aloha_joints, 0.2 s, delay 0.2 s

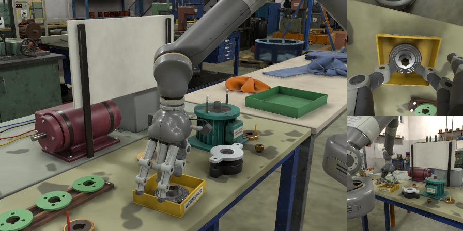R joints -27 42 44 105 -53 57 -59, 321 474 65, 0 1 -100, -69 73 0, 40, tips 0 -33 175, 30 97 175, 0 30 178, -30 97 175. Torso joints 720. Camera -474 720 495, 91 -29 -31, -30 -95 1
[-0.480, 0.730, 0.766, 1.825, -0.925, 0.995, -1.022, 0.26, 0.000, -0.033, 0.175, 0.030, 0.097, 0.175, 0.000, 0.030, 0.178, -0.030, 0.097, 0.175, 0.720]

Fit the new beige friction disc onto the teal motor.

[-0.410, 0.623, 0.739, 1.913, -0.927, 0.777, -0.828, 0.29, 0.000, -0.034, 0.175, 0.030, 0.123, 0.158, 0.000, 0.033, 0.178, -0.030, 0.123, 0.158, 0.720]
